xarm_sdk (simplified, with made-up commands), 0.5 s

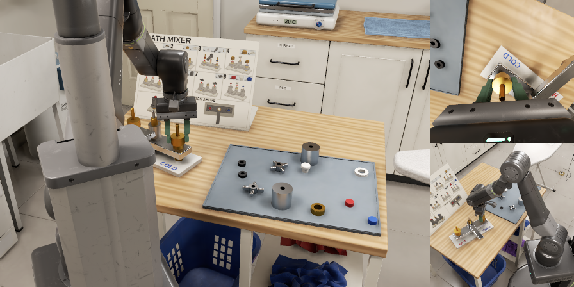R 412 -311 89, 0 0 -100, 32 95 0, 40. Base. Camera -660 67 737, 78 -36 -51, -42 -91 0
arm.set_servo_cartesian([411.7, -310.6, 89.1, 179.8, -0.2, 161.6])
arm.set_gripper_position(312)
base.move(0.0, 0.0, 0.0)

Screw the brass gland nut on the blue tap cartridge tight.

arm.set_servo_cartesian([412.0, -310.8, 88.6, 180.2, 0.0, 190.8])
arm.set_gripper_position(427)
base.move(0.0, 0.2, 0.0)
